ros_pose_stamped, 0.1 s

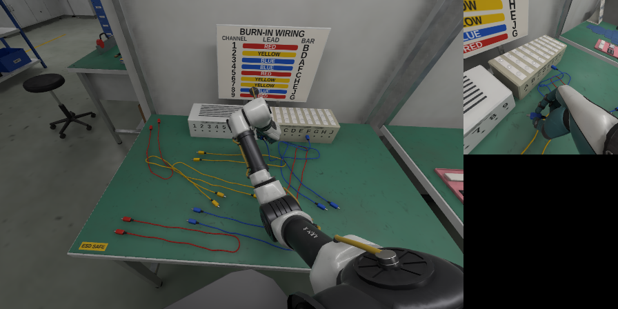R 568 -409 920, 41 8 -91, -19 -97 -17, 0, tips 17 37 123, 21 58 124, 7 45 63, -10 43 56, -22 42 51. Base. Head -25 44. Camera 88 -39 1435, 62 -30 -73, -42 -91 2
pose: {position: {x: 0.5680, y: -0.4095, z: 0.9198}, orientation: {x: -0.970, y: 0.111, z: -0.204, w: 0.067}}
gripper: {position: 0.0000}
thumb: {thumb_x: 0.0173, thumb_y: 0.0367, thumb_z: 0.1230}
index: {index_x: 0.0207, index_y: 0.0584, index_z: 0.1244}
middle: {middle_x: 0.0065, middle_y: 0.0447, middle_z: 0.0630}
ring: {ring_x: -0.0099, ring_y: 0.0429, ring_z: 0.0558}
little: {little_x: -0.0221, little_y: 0.0417, little_z: 0.0511}
base: {forward: 0.0000, left: 0.0000, turn_left: 0.000}
head: {pan: -0.437, tilt: 0.769}

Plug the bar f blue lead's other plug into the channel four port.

pose: {position: {x: 0.5675, y: -0.4138, z: 0.9188}, orientation: {x: -0.967, y: 0.151, z: -0.200, w: 0.054}}
thumb: {thumb_x: 0.0216, thumb_y: 0.0571, thumb_z: 0.1147}
index: {index_x: 0.0198, index_y: 0.0387, index_z: 0.1156}
middle: {middle_x: 0.0065, middle_y: 0.0447, middle_z: 0.0629}
ring: {ring_x: -0.0100, ring_y: 0.0429, ring_z: 0.0558}
little: {little_x: -0.0217, little_y: 0.0416, little_z: 0.0513}
head: {pan: -0.435, tilt: 0.769}
